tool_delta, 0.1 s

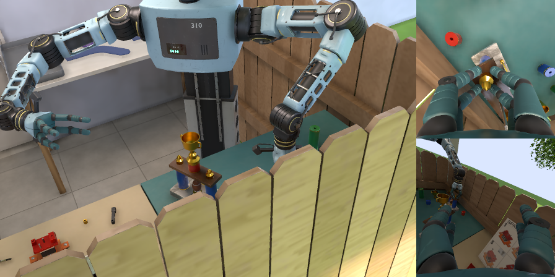R -422 647 875, 93 7 -37, -32 -35 -88, 112, tips 19 -66 131, 19 66 131, -19 66 131, -19 -66 131. L 160 880 895, 0 100 0, 8 0 100, 13, tips 19 15 131, 19 -15 131, -19 -15 131, -19 14 131. Base. Camera 1035, -5 62 78, 100 8 0

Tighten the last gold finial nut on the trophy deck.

R500500500500500500500 L499500500501500427501t500500500i500500500m500500500r500501501 B500500500
